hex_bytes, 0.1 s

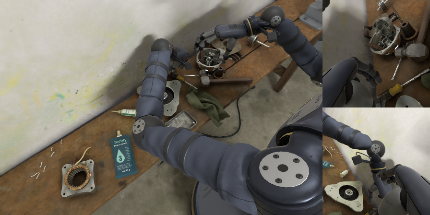R 163 577 581, -46 87 -18, -89 -45 10, 96, tips 15 -12 123, 21 106 124, 4 106 125, -13 107 122, -28 104 102. L 49 713 640, -6 100 7, -62 2 -79, 24, tips 15 -26 124, 24 -65 125, 6 -65 125, -10 -40 66, -22 -39 59. Base. Camera 783, -3 85 53, 100 3 0

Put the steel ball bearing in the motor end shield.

8008008008008008000008008008008008008008008008008008008008008008007FD7F5830804802812F5E80081D80A800800800800800800800800800800800800800800800
